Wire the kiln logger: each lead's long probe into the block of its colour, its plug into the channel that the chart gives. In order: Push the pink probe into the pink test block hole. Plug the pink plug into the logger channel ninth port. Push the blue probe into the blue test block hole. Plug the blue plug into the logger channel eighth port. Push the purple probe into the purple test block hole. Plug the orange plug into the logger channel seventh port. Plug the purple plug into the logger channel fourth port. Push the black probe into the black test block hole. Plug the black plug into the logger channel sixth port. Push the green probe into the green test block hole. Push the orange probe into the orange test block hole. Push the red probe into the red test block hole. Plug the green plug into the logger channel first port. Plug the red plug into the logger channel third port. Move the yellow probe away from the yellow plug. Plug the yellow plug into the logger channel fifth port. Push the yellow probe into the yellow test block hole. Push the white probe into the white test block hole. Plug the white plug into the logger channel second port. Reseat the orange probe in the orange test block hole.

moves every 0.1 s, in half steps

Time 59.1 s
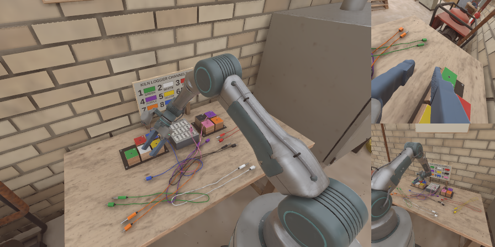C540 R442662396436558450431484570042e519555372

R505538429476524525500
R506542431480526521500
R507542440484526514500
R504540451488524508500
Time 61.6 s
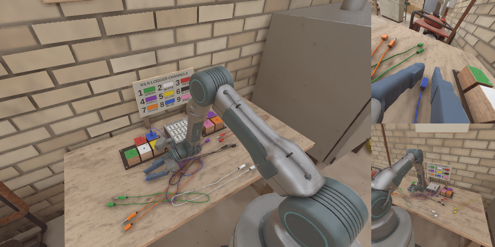C540 R443681378412537470463489592021e515566375

R502534499
R502524499
R502514499500502500495
R502506499
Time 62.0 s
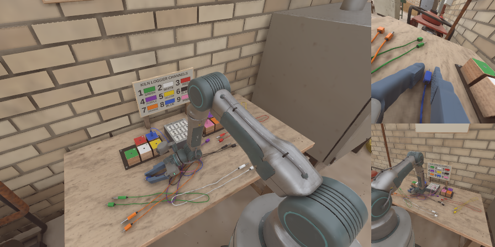C540 R443687378412537472466489593021e514570377

R501506497
hold
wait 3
R502502499502500499484
hold
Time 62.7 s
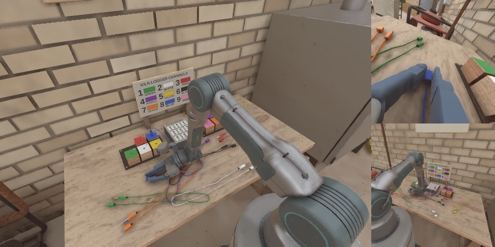C540 R443687378411537472466489594016e513571377

hold
hold
hold
hold
hold
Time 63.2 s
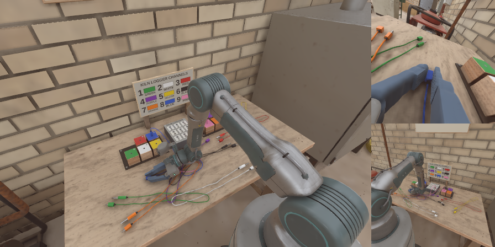C540 R443688378411537472466489594013e513571377

hold
hold
R502502499500500500500
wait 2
R502498499
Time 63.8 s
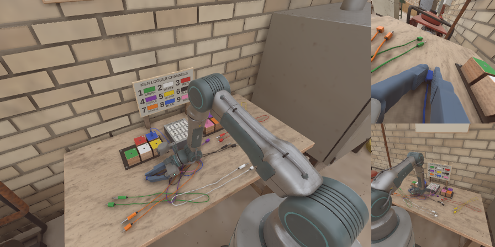C540 R443687378411537472466489593012e513571377

R503494501
R504486504500498500500
R508476507497498499500
R513470511493496499500
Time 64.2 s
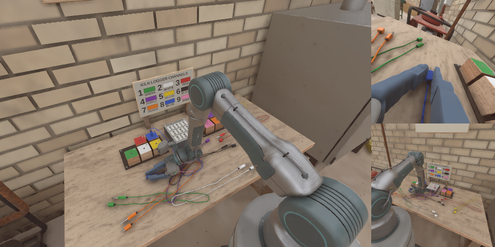C540 R444686379412537471466490593012e515569377

R518468515487494498500
R520468520483492496500
R523466522481492492500
R527464528481490488500
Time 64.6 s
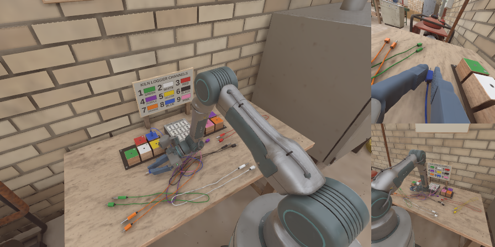C540 R448679383414536463461501592012e520566379

R531462532482486485500
R535464535483486479500
R536464537486486476500
R535464538488486472500
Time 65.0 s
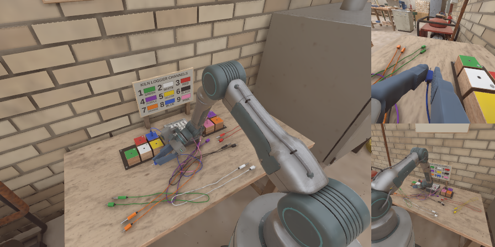C540 R454673389422541452455516588012e525562380

R536466538491486469500
R536468540494488464500
R535470541498490461500
R535472539501492459500
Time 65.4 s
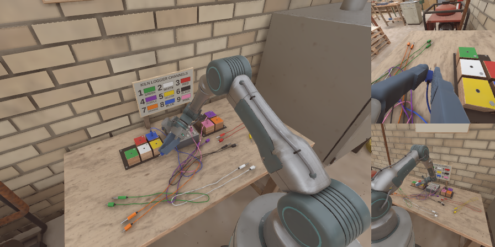C540 R462666399441556443453534582012e528558379

R536474540504494455500
R536474541507498452500
R537474542509500451500
R538474543512504451500
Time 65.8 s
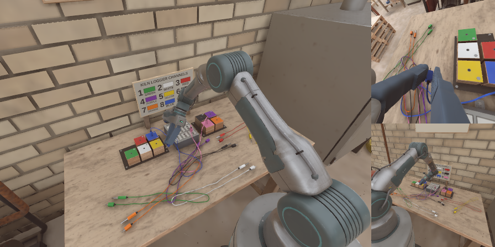C540 R470661408463574444465544582012e527554377

R537476546515506449500
R536478546518510449500
R536478547520512449500
R536480549524516449500
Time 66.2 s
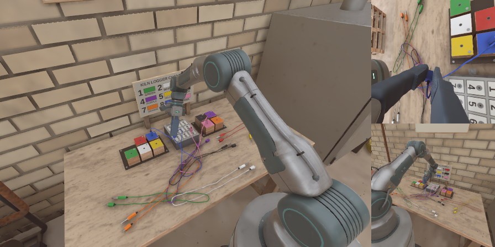C540 R477657419489589455487543589012e524552374

R534480548528518451500
R533482548529518452500
R532484550530520453500
R529490545532520457500
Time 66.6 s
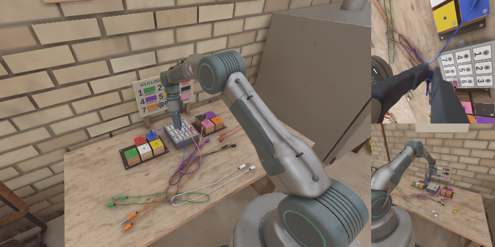C540 R484653430516595473512525596012e520553372

R526494541533520461500
R521498537531518466500
R516502536527516474500
R510510532516510483500
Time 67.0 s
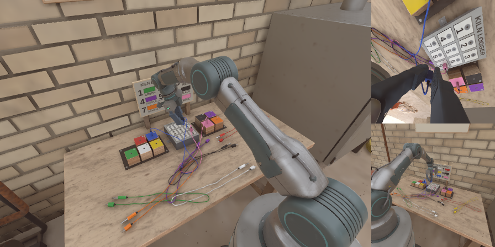C540 R488652439536593490528499596012e515557371

R505514526508504491500
R503512516503502497500
R500506506
hold
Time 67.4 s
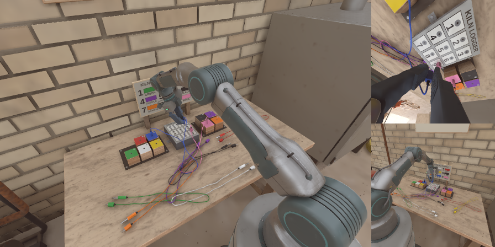C540 R489655443539592492531495595012e514562373

R501500497
hold
hold
hold
